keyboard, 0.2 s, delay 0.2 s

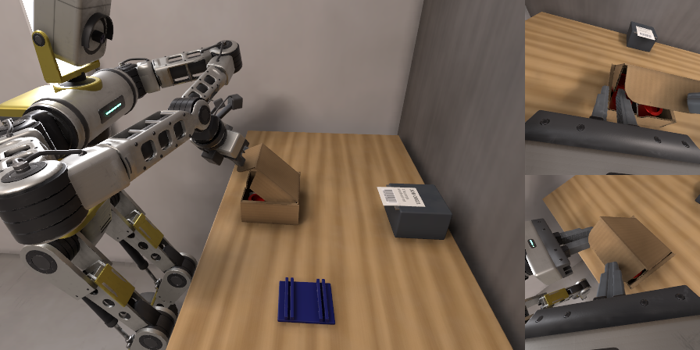R -61 384 716, 36 75 55, 84 0 -55, 0. L -39 425 820, 88 47 -10, -12 0 -99, 15. Base. Camera 533, -1 51 86, 100 2 0

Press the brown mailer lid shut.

R> d1 f2 i1 q1 L> d9 r9 w6 i2 e5 j5 x1
